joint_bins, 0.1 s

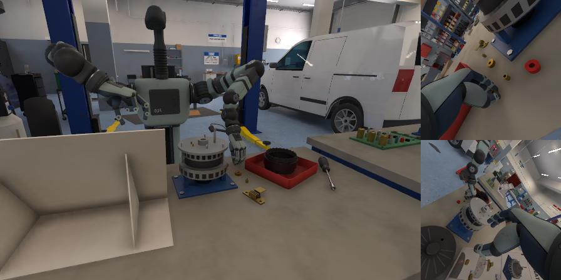R joints 135 35 43 77 8 -62 -83, 551 -139 241, 3 21 -98, 11 97 22, 53, tips 13 7 104, 20 72 105, 6 72 106, -8 34 55. L joints 130 47 37 129 47 28 -17, 463 235 12, 0 -1 -100, -100 -6 0, 2, tips 13 -33 104, 17 -49 105, 3 -46 105, -10 -42 103. Torso joints 620. Base. Camera 1192 -116 384, -90 30 -33, 31 95 1

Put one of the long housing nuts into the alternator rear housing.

128 128 128 128 128 128 128 169 128 128 128 128 128 128 128 128 128 128 128 128 128 128 128 128 128 128 128 0 128 128 128 128 129 128 128 128 128 128 128 128 128 128 128 128
